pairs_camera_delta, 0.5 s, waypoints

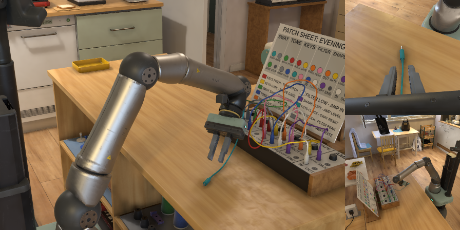R 124 119 1323, -33 89 -31, -89 -18 42, 21. Base. Camera 677, 0 -92 -39

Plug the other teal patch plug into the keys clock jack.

position x=-23 y=+48 z=-28 | base forward=+0 left=+0 turn_left=+0.0
